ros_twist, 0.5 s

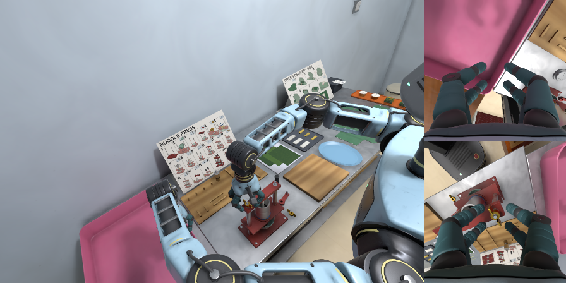R 418 128 229, 0 0 -100, 63 78 0, 34, tips 18 -25 131, 19 25 131, -19 25 131, -19 -25 131. L 564 330 175, 0 0 -100, 18 -98 0, 28, tips 18 22 131, 19 -22 131, -19 -23 131, -19 23 131. Base. Camera 161 458 832, 59 -53 -61, -75 -64 -17

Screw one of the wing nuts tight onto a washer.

right_twist: {linear: {x: 0.000, y: -0.001, z: -0.001}, angular: {x: 0.00, y: 0.00, z: 0.46}}
right_gripper: {position: 0.034}
right_thumb: {thumb_x: 0.000, thumb_y: 0.000, thumb_z: 0.000}
right_index: {index_x: 0.000, index_y: 0.000, index_z: 0.000}
right_middle: {middle_x: 0.000, middle_y: 0.000, middle_z: 0.000}
right_ring: {ring_x: 0.000, ring_y: 0.000, ring_z: 0.000}
left_twist: {linear: {x: 0.000, y: 0.000, z: 0.000}, angular: {x: 0.00, y: 0.00, z: 0.00}}
left_gripper: {position: 0.029}
left_thumb: {thumb_x: 0.000, thumb_y: 0.000, thumb_z: 0.000}
left_index: {index_x: 0.000, index_y: 0.000, index_z: 0.000}
left_middle: {middle_x: 0.000, middle_y: 0.000, middle_z: 0.000}
left_ring: {ring_x: 0.000, ring_y: 0.000, ring_z: 0.000}
cmd_vel: {linear: {x: 0.000, y: 0.000}, angular: {z: 0.000}}
